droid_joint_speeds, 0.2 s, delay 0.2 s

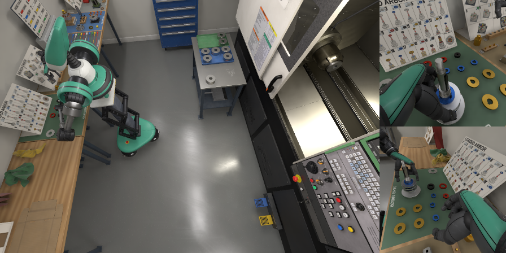R joints 54 49 -51 57 112 -85 -47, 486 -301 196, -41 29 -86, 58 81 0, 28, tips 15 17 124, 15 77 125, 6 44 74, -10 40 66, -21 39 59. L joints 39 43 -76 112 21 -43 82, 397 -13 104, -7 -48 -87, -99 15 0, 57, tips 15 2 124, 14 -96 125, 6 -43 74, -10 -40 66, -21 -39 60. Torso joints 428. Base. Camera -684 943 1361, -4 -43 -90, -99 13 -2

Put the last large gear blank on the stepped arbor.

[0.00, 0.00, 0.00, 0.00, 0.00, 0.00, 0.00, 0.71, 0.000, 0.000, 0.000, 0.000, 0.000, 0.000, 0.000, 0.000, 0.000, 0.000, 0.000, 0.000, 0.000, 0.000, 0.000, 0.07, 0.24, 0.05, 0.15, 0.21, 0.04, -0.10, 0.41, 0.000, 0.000, 0.000, 0.000, 0.000, 0.000, 0.000, 0.000, 0.000, 0.000, 0.000, 0.000, 0.000, 0.000, 0.000, 0.000, 0.000, 0.000, 0.00]
